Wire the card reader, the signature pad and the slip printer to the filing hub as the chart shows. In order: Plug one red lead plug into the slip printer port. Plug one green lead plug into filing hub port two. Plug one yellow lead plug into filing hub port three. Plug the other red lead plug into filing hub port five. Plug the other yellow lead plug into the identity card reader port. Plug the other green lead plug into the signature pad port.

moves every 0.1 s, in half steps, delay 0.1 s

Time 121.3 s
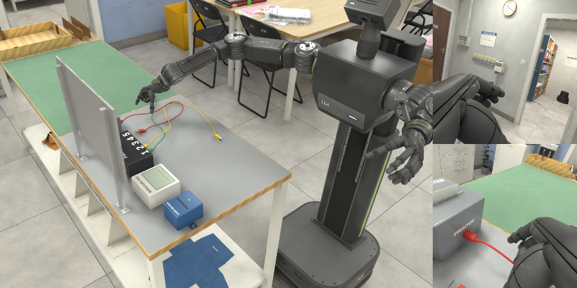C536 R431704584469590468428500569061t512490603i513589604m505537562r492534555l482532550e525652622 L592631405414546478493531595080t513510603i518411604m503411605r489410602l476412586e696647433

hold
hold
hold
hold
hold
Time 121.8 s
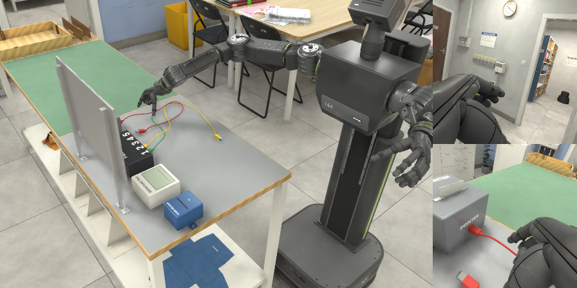C536 R433705583470590468428500569061t512490603i513589604m505537562r492534555l482532550e528652618 L593630404414546478493532595080t513510603i518411604m503411605r489410602l476412586e699647429

hold
hold
hold
R500516502t500503501i500499500
R500534502t500509499i500494501
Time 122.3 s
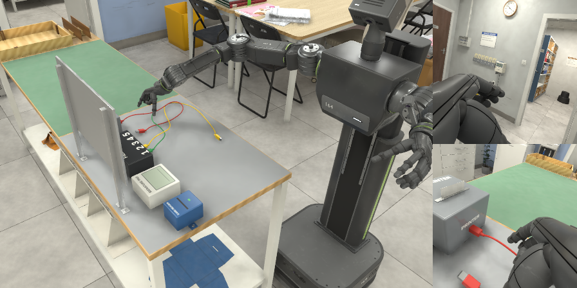C536 R433704582469590468428500569060t512490603i513589604m505537562r492534555l482532550e528652618 L594630403414546478493532595080t513510603i518411604m503411605r489410602l476412586e699647429

R500556502t500514495i500489497
R500568502t500515489i500485490
R500564502t500512488i500487487
R502552502t501511491i501490490
R502532502t501511496i501490496
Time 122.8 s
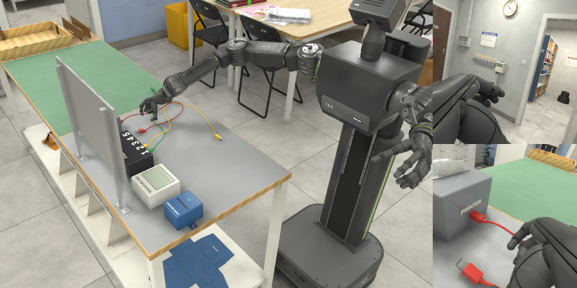C536 R432716583470590468428500569031t513509593i513570594m505537562r492534555l482532550e527656616 L594630403414546478493531595080t513510603i518411604m503411605r489410602l476412586e699647429

Rt501507499i501495499
Rt500505499i501493498m500500499
Rt500498500i500498500m499500500
Rt500499500i500497500m500500501
Rt500501500i500499501m500500501
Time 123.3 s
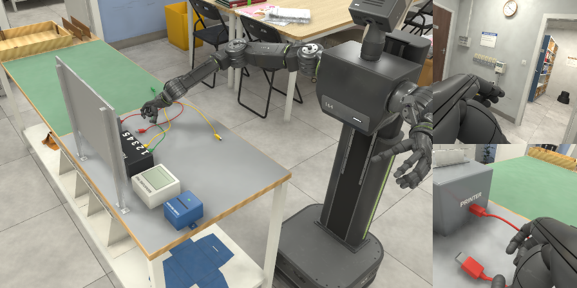C536 R432719583469590468428500569019t514517590i514561591m505537562r492534555l482532550e526657615 L594630403414546478493532595080t513510603i518411604m503411605r489410602l476412586e699647429

Rt500503500
R497500495500502500500t500508498i501492497m500500498r499500499l500501499
R483502481500508500500t500501500i500499500m500500499r499500500l500501500
R471512469500514500500
R468530462500516500500i499504502m500500501r500500501
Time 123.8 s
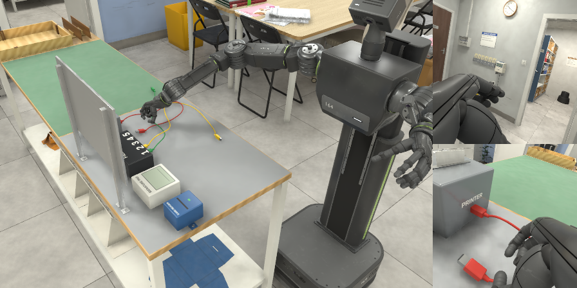C536 R431720581469590469430500571012t514521590i514556591m505537562r491534555l482533549e526658613 L594630403414546478493532595080t513510603i518411604m503411605r489410602l476412586e699647429

R475546469500512500500
R485550481502508500500i500501500
R495542493
R500526498
hold
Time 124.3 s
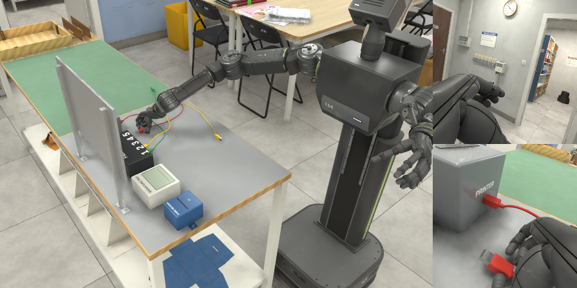C536 R426728577467590472435500576016t514519590i514559592m505537562r491534555l482533550e521664601 L593630403414546478493532595080t513510603i518411604m503411605r489410602l476412586e699647429

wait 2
Rt500501500i500499500
Rt501505500i501495500
hold
Ri501495500
Ri500495500
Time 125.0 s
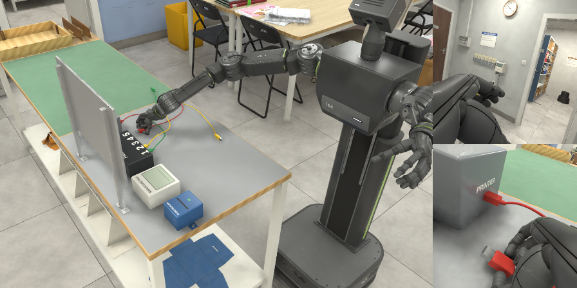C536 R426729576467590472435500576011t514523590i515556592m505537562r491534555l482533550e521665600 L594630403414546478493532595080t513510603i518411604m503411605r489410602l476412586e699647429

Rt500501500i500495500
Rt500502500i500495500
Ri500499500
Rt500501499i500498499m500500499
Rt501503498i501496498m500500497r500500498l501500498
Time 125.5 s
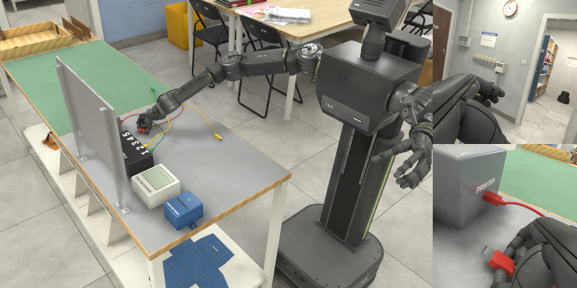C536 R426729576467590472435500576006t514525591i515551592m505537562r491534555l482533550e521665600 L594630403414546478493532595080t513510603i518411604m503411605r489410602l476412586e699647429

hold
Rt501504499i501495498m500500497r500500497
Rt500504499m500500497l500500498
Rr500500498
Rm500500497r500500498l500500498
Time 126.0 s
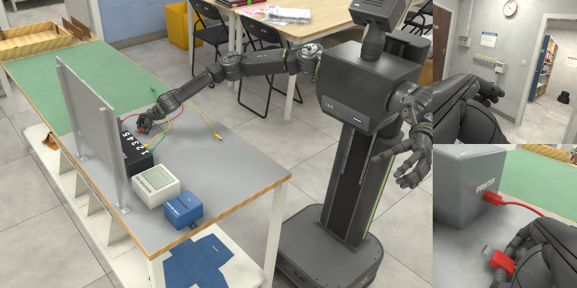C536 R426729576467590472435500576006t515525590i515550592m505537558r492534553l482533547e521665600 L594630403414546478493532595080t513510603i518411604m503411605r489410602l476412586e699647429

Rr500500498
hold
Rm500501498r500501498l500501498
R502500500
R502502500
R502504500
R502504500r500501499
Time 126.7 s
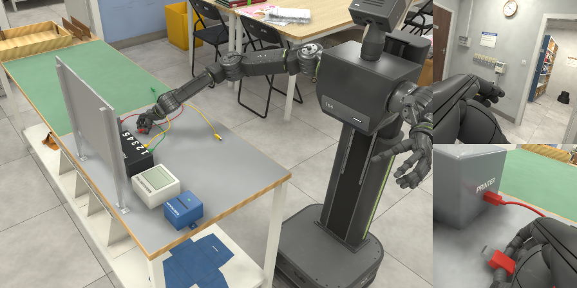C536 R426730576467590472435500576006t515525590i515550592m505538554r492534549l482534544e521665600 L594630403414546478493532595080t513510603i518411604m503411605r489410602l476412586e699647429

hold
hold
hold
Rt500506498i501494497
Rt501511495i502489494m500500501
Rt502516492i503485491
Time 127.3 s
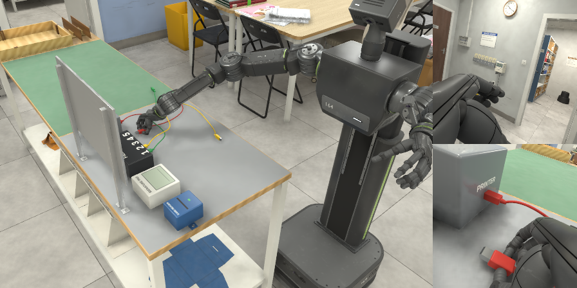C536 R426730576467590472435500576006t515525590i515550592m505538554r492535548l482534544e521665600 L594630403414546478493531595080t513510603i518411604m503411605r489410602l476412586e699647429

Rm500500499r500501499
R502498502l500501499
R502496500
R502490500
R502484500
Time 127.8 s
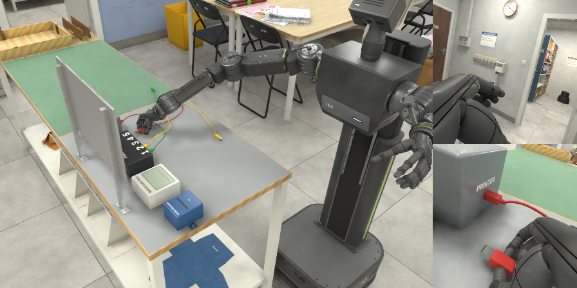C536 R426730576467590472435500576005t516526590i515549592m505538553r492536547l482535543e521665600 L594630403414546478493531595080t513510603i518411604m503411605r489410602l476412586e699647429

hold
hold
R502494500
R502496500
hold
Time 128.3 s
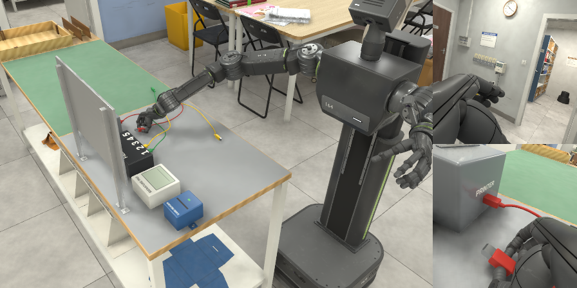C536 R426728576467590472435500576005t516526590i515549592m505538553r492536547l481535543e521664601 L594630403414546478493532595080t513510603i518411604m503411605r489410602l476412586e699647429

hold
R504480501
R506462499e502478514
R513442492502500498500e501468520
R518432487505500497500
R523436486507500495500
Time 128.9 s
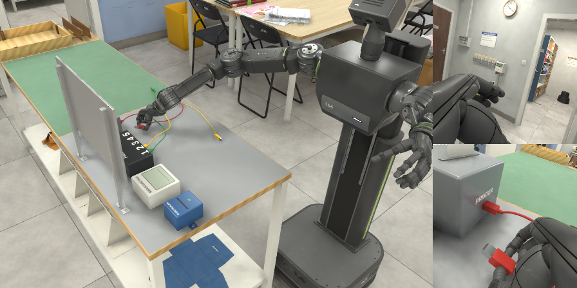C536 R427723576467590472435500576005t516526590i515549592m505538553r492536547l481535543e521661603 L594630403414546478493532595080t513510603i518411604m503411605r489410602l476412586e699647429

R520448487
R514468490
hold
hold
hold
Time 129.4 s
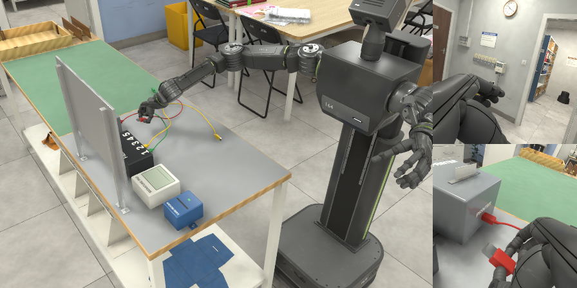C536 R430714574469592475435499576005t516526590i515549592m505538553r492536547l481535543e522657606 L594630403414546478493532595080t513510603i518411604m503411605r489410602l476412586e699647429

hold
R518502489507500497500
R533510475512500492500
R536530455516498490500
R525548447516498490500
R504554450
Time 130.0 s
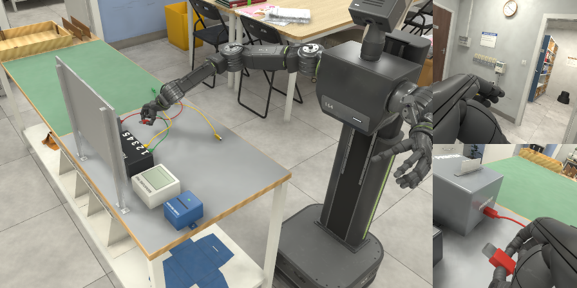C536 R434716570472594480435497576005t516526590i515549592m505538553r492536547l481535543e522658605 L594630403414546478493532595080t513510603i518411604m503411605r489410602l476412586e699647429

R490546462507500495500
R488528478
R494512489
hold
hold
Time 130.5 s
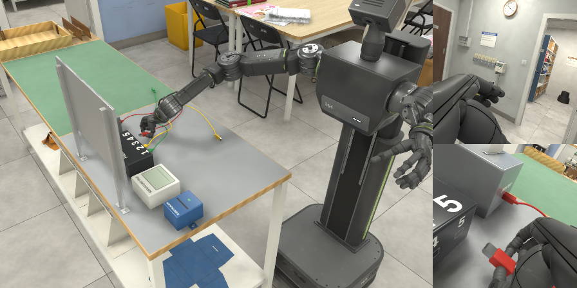C536 R433724563476596484434495575005t516526590i515549592m505538553r492536547l481535543e519662595 L593631403414546478493531595080t513510603i518411604m503411605r489410602l476412586e699647429

hold
hold
hold
R494498497504498499500
R487498492509498497500
R482496487513496496500
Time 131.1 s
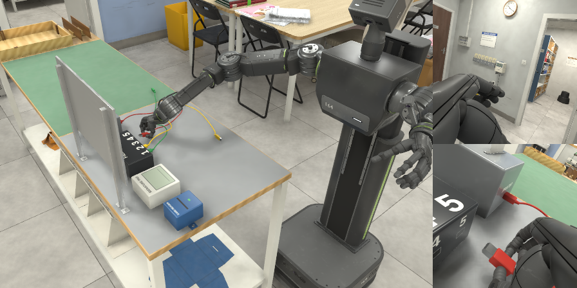C536 R433724563476596485434495575005t516526590i515549592m505538553r492536547l481535543e519662594 L594630403414546478493532595080t513510603i518411604m503411605r489410602l476412586e699647429

R480496485515496496500
R481496483515496496500
R482496485513496496500
hold
hold
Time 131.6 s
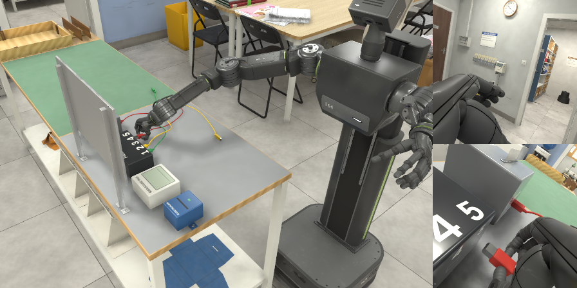C536 R429724560479598493432490572005t516526590i515549592m505538553r492536547l481535543e517663584 L594630403414546478493531595080t513510603i518411604m503411605r489410602l476412586e699647429

hold
hold
R499500496502500500500t501517491i504483489
R495500493t502521488i505479485
R491498490t502522487i505479484
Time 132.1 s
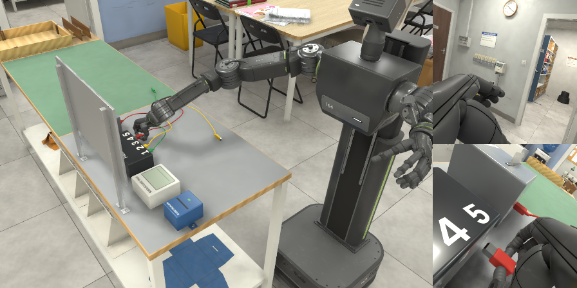C536 R428724559480598495431489572005t516526590i515549592m505538553r492536547l481535543e517664581 L594630403414546478493532595080t513510603i518411604m503411605r489410602l476412586e699647429

R491498492500500500500t502522487i505478484
R495498493i505478483
R496498497
hold
hold
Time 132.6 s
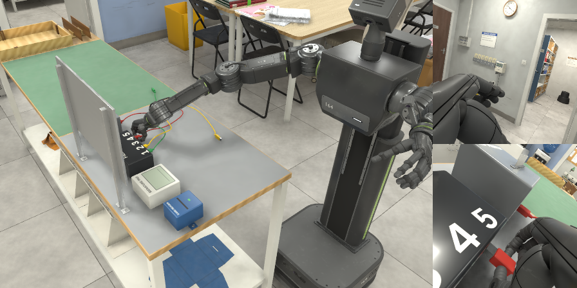C536 R426724558480598496431489572004t516527590i515549592m505538553r492536547l481535543e517664577 L594630403414546478493532595080t513510603i518411604m503411605r489410602l476412586e699647429

hold
hold
hold
hold
R497496495
R495494491
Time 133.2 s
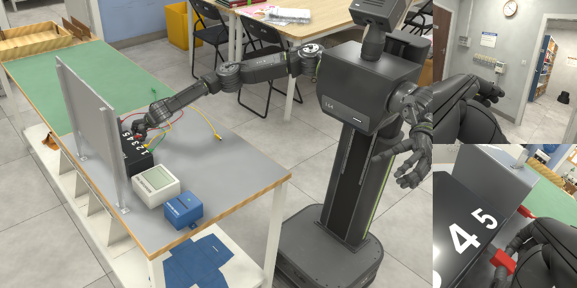C536 R426724558480598496431489572004t515527590i515549592m505538553r492536547l481535543e517664576 L594630403414546478493532595080t513510603i518411604m503411605r489410602l476412586e699647429

R492492488
R492492487
R492494487
R496494489
R500494490i506477481
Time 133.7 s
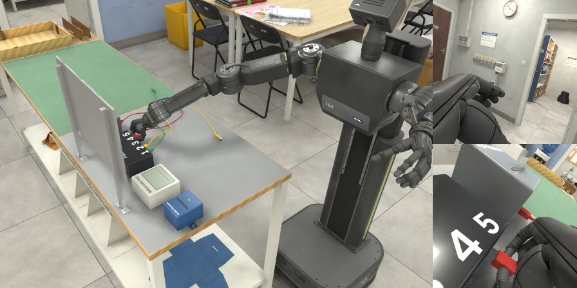C536 R425724558480598496431489572004t512528590i515550593m505538553r492536547l481535543e517665573 L594630404414546478493532595080t513510603i518411604m503411605r489410602l476412586e699647429

R501494492
hold
R501496492
hold
hold
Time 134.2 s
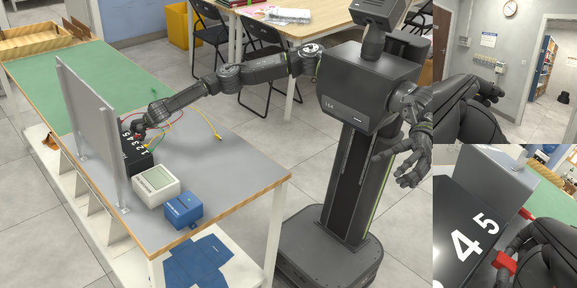C536 R425724558480598496431489572004t512528590i515550593m505538553r492536547l481535543e517665573 L594630403414546478493532595080t513510603i518411604m503411605r489410602l476412586e699647429

R504492487
R507492485
R505490481
R501492480t507521488i506478481
R499492482
R497492483t505521486i506477482
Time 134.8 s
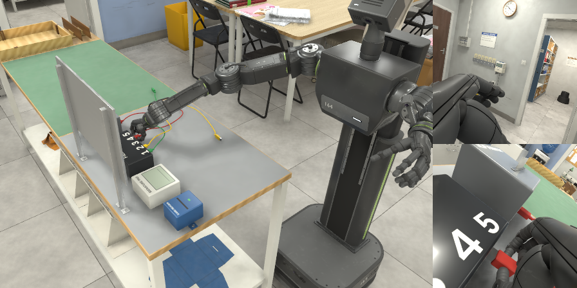C536 R425724557480598496432489572003t513528590i515550593m505538553r492536547l481535543e517664574 L593630404414546478493532595080t513510603i518411604m503411605r489410602l476412586e699647429

R497492483
R499492482
R504494487
R506494491
R506494491
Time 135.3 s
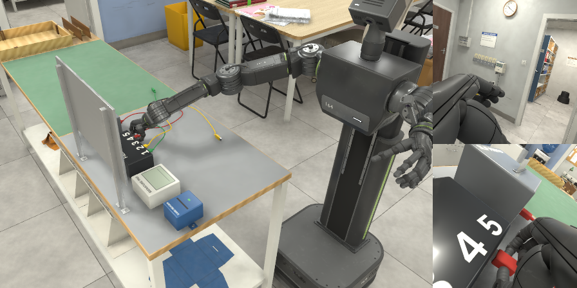C536 R425724556480598496432489572003t513529590i515550593m505538553r492536547l481535543e517665572 L593630403414546478493532595080t513510603i518411604m503411605r489410602l476412586e699647429

hold
hold
hold
Rt502516491i504482488
Rt501506498i502493497
Rt500499500i500500501
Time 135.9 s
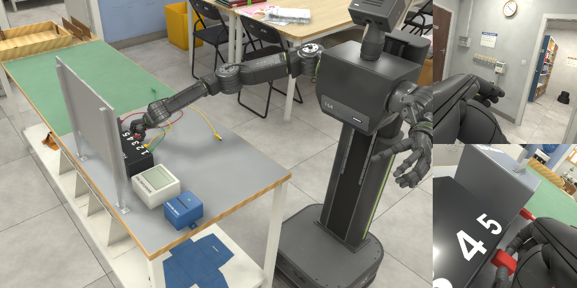C536 R425724556480598496432489572003t514528590i515550593m505538553r492536547l481535543e517664573 L593630404414546478493532595080t513510603i518411604m503411605r489410602l476412586e699647429

Ri500501500
R503496494500498500500t500498499
Rt500497499i500500498
Rt500494500i500503498m500500501r500499501l500499501
Rt500493501i499507497m500499505r500499504l500500502
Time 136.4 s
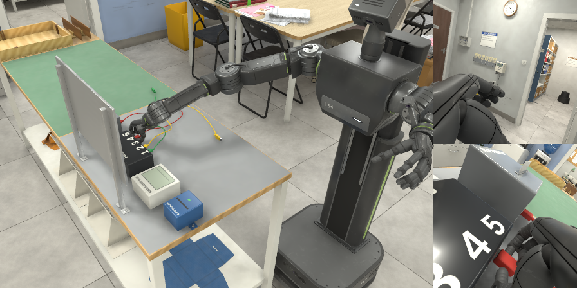C536 R425723555480598496431489571008t513525589i514555594m505538553r492536547l481535543e517664573 L594631403414546478492531595080t513510603i518411604m503411605r489410602l476412586e699647429

Rm500500505r500499503l500499503
Ri500503499m500500505r500498503l501498505
Ri500499500m500500505r500499504
Rl500500502
Rr500501503l500500501
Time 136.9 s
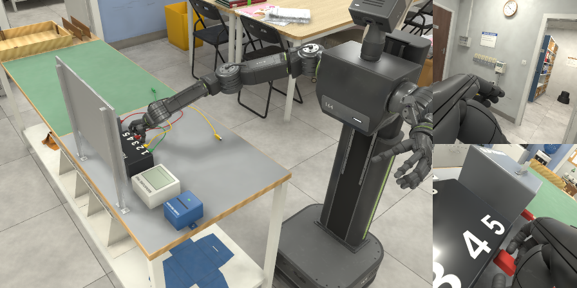C536 R425723555480598496431489571017t513519591i514560591m505537561r492534553l482533548e517664573 L594630403414546478493531595080t513510603i518411604m503411605r489410602l476412586e699647429

Rr500500502l500500501
R502494500
R504480503
R507460505e495474528
R523446518e495462566
R539442531
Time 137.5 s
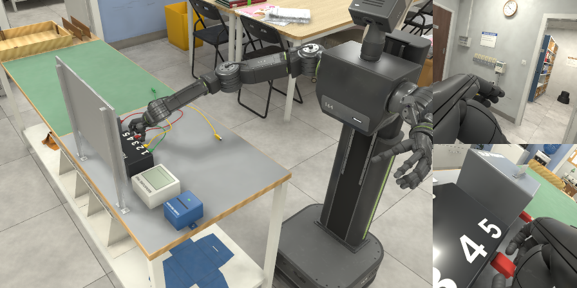C536 R425720555480598496431489571016t513519591i514559591m505537562r492534555l482533549e517663575 L594631403414546478493531595080t513510603i518411604m503411605r489410602l476412586e699647429

R547450536
R541460533
R527474521
R514486511
hold
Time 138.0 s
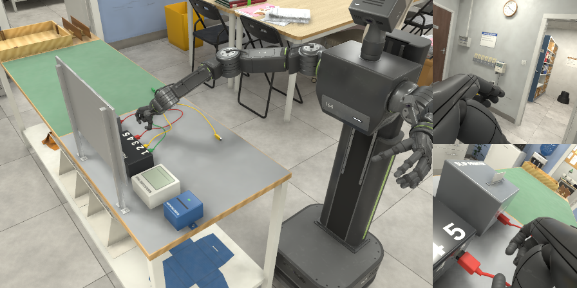C536 R432711561479598496431488571016t513519591i514559591m505537562r492534555l482533549e517656592 L594630403414546478493532595080t513510603i518411604m503411605r489410602l476412586e699647429

hold
hold
hold
Rt502515503i504493503m500497503r500498494l501499496
Rt501518503i503495503m499501508
Rt501519501i502497503m499504509
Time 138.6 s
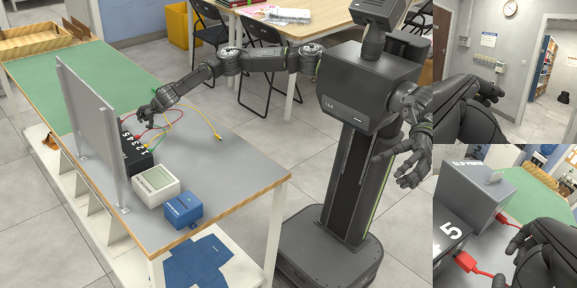C536 R433710561480598496431489571013t514522591i515558592m505536563r492533554l482533549e517656593 L594630403414546478493532595080t513510603i518411604m503411605r489410602l476412586e699647429

Rt501513501i501502504m499504510
Rt501507502m500506509
Rt500503503i500503503m500507509
Rt499500504i500504503m500508509
Rt499498504i500504503m500509508
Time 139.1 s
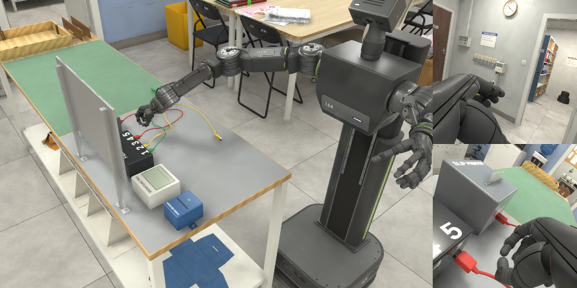C536 R433710561480598496431489571000t515542596i518557598m504542578r492532550l482532545e517656593 L594630403414546478493531595080t513510603i518411604m503411605r489410602l476412586e699647429

Rt499497504i500504503m500510508
Rt499497503i500505502m500510507
Rt499497503i500505502m499508506
Rt499497502i500505502m499506505
Rt499496503i500504502m500504505
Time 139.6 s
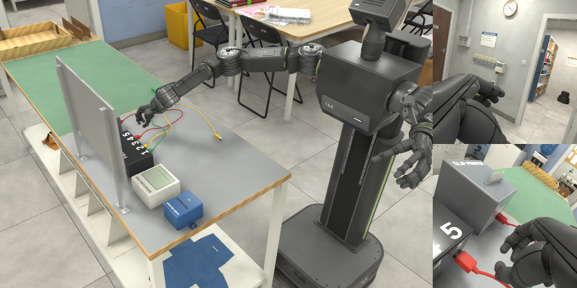C536 R433710561480598496431489571010t514538601i518565602m504557590r492532550l482532545e517656593 L594630403414546478493531595080t513510603i518411604m503411605r489410602l476412586e699647429

Rt499496503i500504502m500504504
R507496497496500497500t500497502i500505502m500503504
R514492490488498496500i500504501m500504504
R525488482479496492500m500503504
R537484472470494487500m500504504
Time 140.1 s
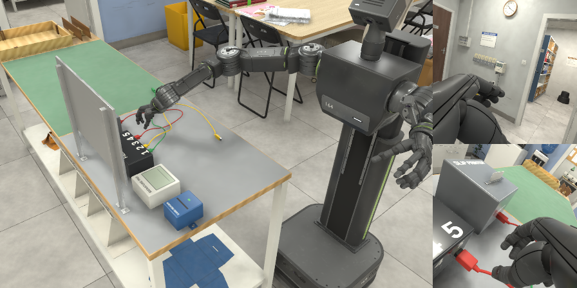C536 R434710560481598494431491571022t513533605i518572606m504563597r492532550l482532545e518656594 L594630403414546478493531595080t513510603i518411604m503411605r489410602l476412586e699647429

R546478465462494484500m500504503
R553476460459496481500m500504503
R556474459455498478500m500504503
R556476457455498476500m500504503
R554476456455500476500m500504502
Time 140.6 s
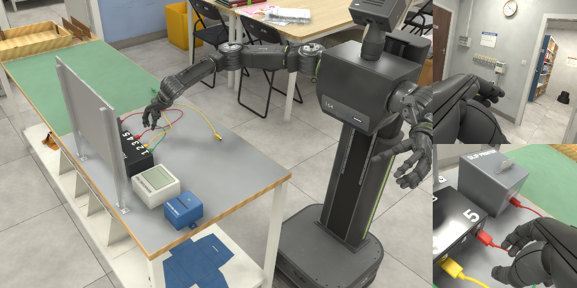C536 R443706552492595469429517568026t513533605i518573605m504570603r492532550l482532545e520654602 L594630403414546478493531595080t513510603i518411604m503411605r489410602l476412586e699647429

R554476456458502475500m500502501
R554476454458504473500
R556476457458506471500e504490515
R554478456461508469500e506494513
R554478456461510467500
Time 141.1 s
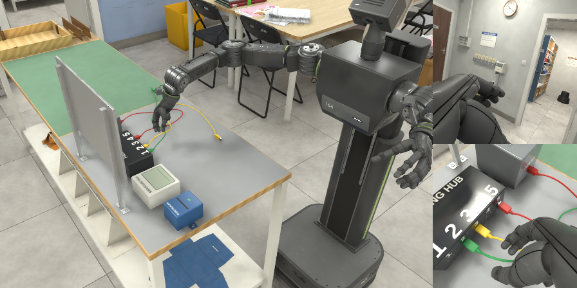C536 R455701542507581442436549560028t513533605i518573605m504573605r492532550l482532545e522653607 L594630403414546478493531595080t513510603i518411604m503411605r489410602l476412586e699647429

R554480458463510465500
R552482458465512466500
R549482460467514464500
R549482460470514463500
R549482462472514463500
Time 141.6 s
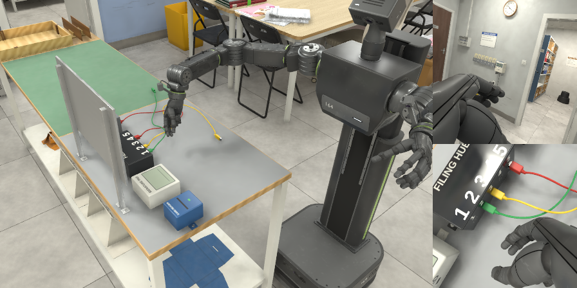C536 R466697532518560422455575548028t513533605i518573605m504573605r492532550l482532545e523653609 L594630403414546478493531595080t513510603i518411604m503411605r489410602l476412586e699647429

R547482463473514465500
R542486468477514470500
R533488475480512474500
R523492484487508482500
hold
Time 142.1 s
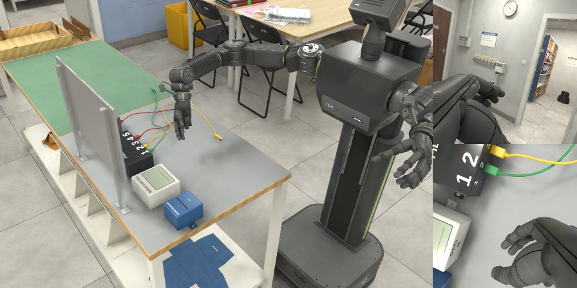C536 R475693524521540411479591536028t513533605i518573605m504573605r492532550l482532545e523655610 L594630403414546478493531595080t513510603i518411604m503411605r489410602l476412586e699647429

hold
hold
hold
B500497500
B500488500
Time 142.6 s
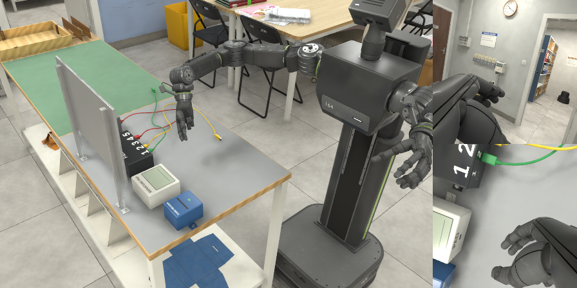C536 R476692523521537409484593534028t513533605i518573605m504573605r492532550l482532545e523655610 L594630403414546478493531595080t513510603i518411604m503411605r489410602l476412586e699647429

B500476500
B500463500
B500453500
B500445500
B500439500
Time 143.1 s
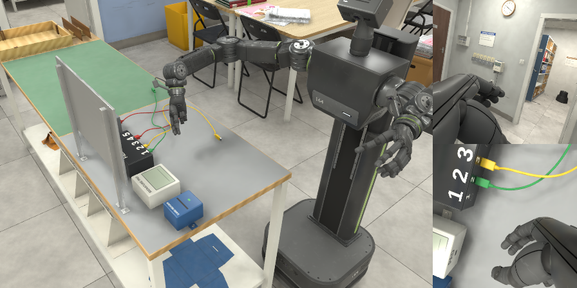C536 R467692535521537409484593534028t513533605i518573605m504573605r492532550l482532545e515655622 L585631414414546478493531595080t513510603i518411604m503411605r489410602l476412586e690647440

B500436500
B500437500
B500441500
B500447499
B500455499
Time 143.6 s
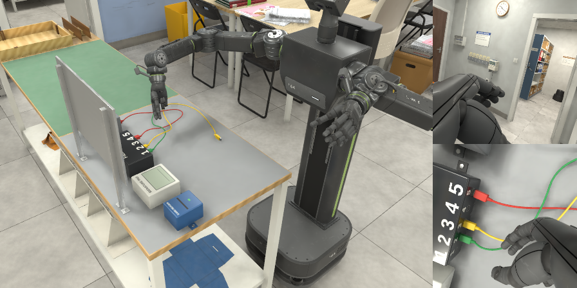C536 R447693561521537409484593534028t513533605i518573605m504573605r492532550l482532545e494655647 L564630441414546478493532595080t513510603i518411604m503411605r489410602l476412586e670647466

B500465500
B500478500
B500491500
hold
hold
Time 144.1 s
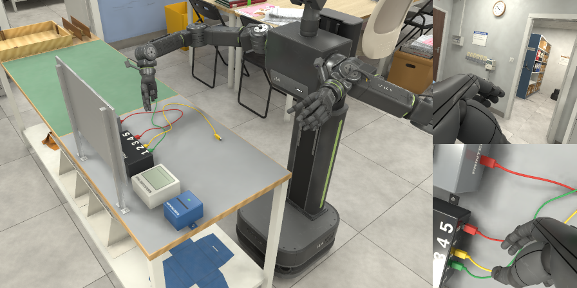C536 R437693574521536409484593534028t513533605i518573605m504573605r492532550l482532545e485655660 L554630454414546478493532595080t513510603i518411604m503411605r489410602l476412586e660648478

hold
hold
hold
hold
hold
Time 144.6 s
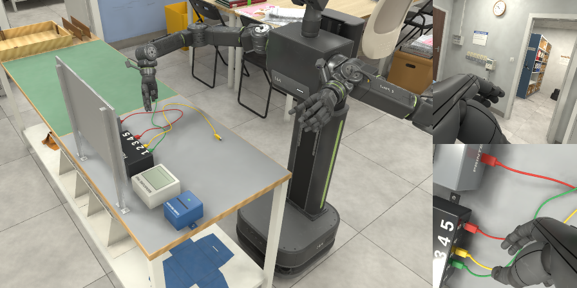C536 R437692573521537409484593534028t513533605i518573605m504573605r492532550l482532545e485655660 L555630453414546478493532595080t513510603i518411604m503411605r489410602l476412586e660647478

hold
hold
hold
R491516494
R482534485
R470556475
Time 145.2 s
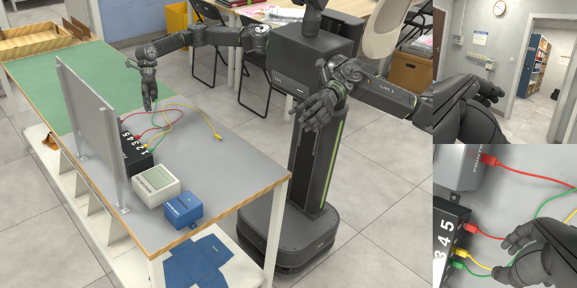C536 R437693573521537409484593534028t513533605i518573605m504573605r492532550l482532545e485655659 L555630453414546478493532595080t513510603i518411604m503411605r489410602l476412586e660647478

R463568467
R464566470
R472554475
R482532487
R493514495
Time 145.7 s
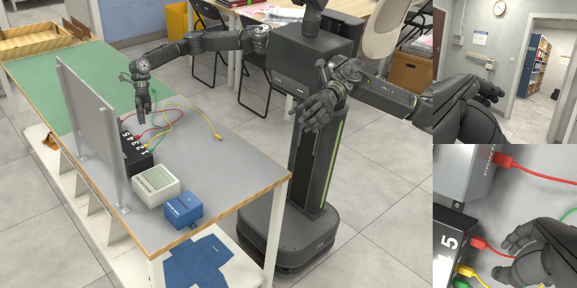C536 R430705567522537409485593534028t513533605i518573605m504573605r492532550l482532545e481661649 L555631453414546478493531595080t513510603i518411604m503411605r489410602l476412586e660647478

hold
hold
hold
R491516494
R484534489
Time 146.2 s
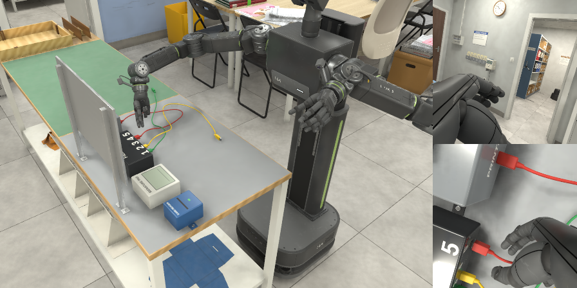C536 R429707566521537409484593534028t513533605i518573605m504573605r492532550l482532545e481662648 L555630453414546478493531595080t513510603i518411604m503411605r489410602l476412586e661647478

R477550482
R477554478
R490542474
R505524472
R517510470
